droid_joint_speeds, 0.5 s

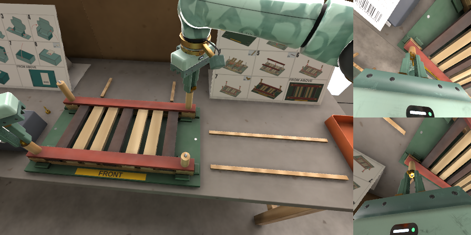R joints 106 8 -93 74 130 -107 52, 546 -1 966, 2 2 -100, -75 66 0, 13. L joints 63 94 -53 129 125 -107 -79, 346 409 937, -1 0 -100, 52 -85 -1, 13. Torso joints 266. Base. Head 5 52. Camera 171 7 1294, 61 5 -79, 9 -100 0

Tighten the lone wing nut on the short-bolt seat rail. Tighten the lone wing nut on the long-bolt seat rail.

[0.12, -0.02, -0.17, -0.01, 0.09, 0.15, 0.86, 0.61, 0.08, -0.01, -0.06, 0.00, 0.01, -0.03, -0.92, 0.58, -0.002, 0.000, 0.000, 0.000, 0.00, 0.00]
